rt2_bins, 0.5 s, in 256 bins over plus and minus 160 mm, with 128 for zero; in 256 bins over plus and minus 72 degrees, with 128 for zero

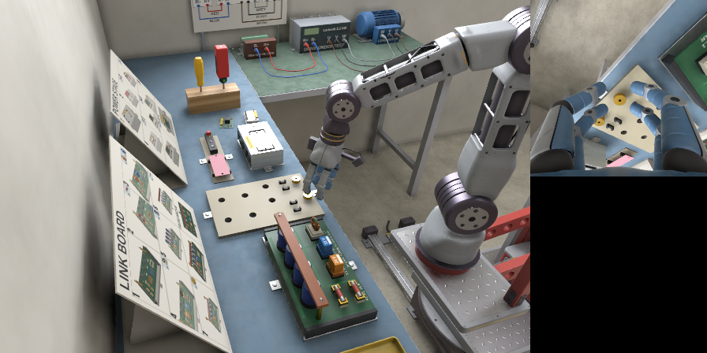R 671 -138 46, 13 -3 -99, 71 70 7, 33, tips 18 -25 147, 18 25 147, -18 25 147, -18 -25 146. Base. Camera 1037 591 715, -23 -75 -62, -96 29 0

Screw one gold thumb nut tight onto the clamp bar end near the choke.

0 133 126 107 135 143 129 187 128 128 128 128 128 128 128 128 128 128 128 128 128 128 128
